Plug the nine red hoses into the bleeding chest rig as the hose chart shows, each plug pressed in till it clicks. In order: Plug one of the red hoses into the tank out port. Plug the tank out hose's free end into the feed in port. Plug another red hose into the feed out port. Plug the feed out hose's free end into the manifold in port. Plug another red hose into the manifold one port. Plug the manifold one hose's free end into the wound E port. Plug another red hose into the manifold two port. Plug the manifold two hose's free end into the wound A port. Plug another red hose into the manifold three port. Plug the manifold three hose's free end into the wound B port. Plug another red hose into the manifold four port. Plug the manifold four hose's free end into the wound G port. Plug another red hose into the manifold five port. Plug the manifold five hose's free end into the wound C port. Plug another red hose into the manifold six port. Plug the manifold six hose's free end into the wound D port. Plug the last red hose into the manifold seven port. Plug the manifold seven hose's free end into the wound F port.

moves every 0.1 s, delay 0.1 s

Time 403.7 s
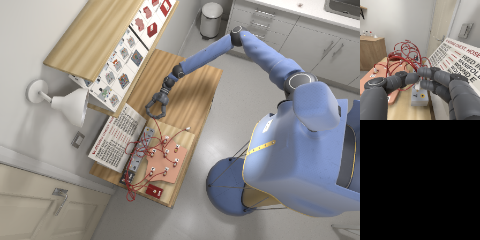C568 R447853396456527414410495544000t500486659i515503659m485511661e585783499

R481523487494505500500
R485522489495504500500
R488521490496504500500
R492521492
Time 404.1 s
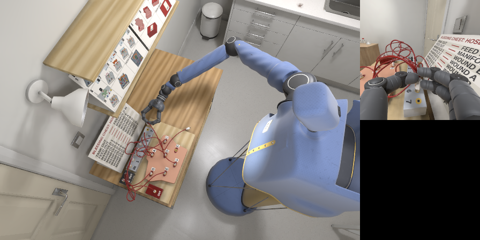C568 R438864391451519415413500550000t500486659i515503659m485511661e580795491

R495520493
R497518495e493510489
R499515495e493507491
R500511497e495505494
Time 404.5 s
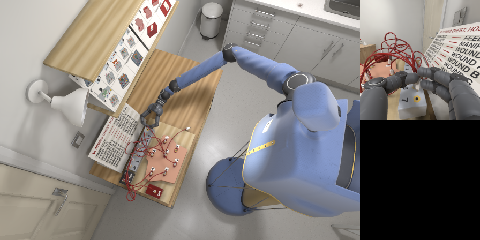C568 R436874389450517415414501551000t500486659i515503659m485511661e577802485

R502507497
R501503498
hold
hold
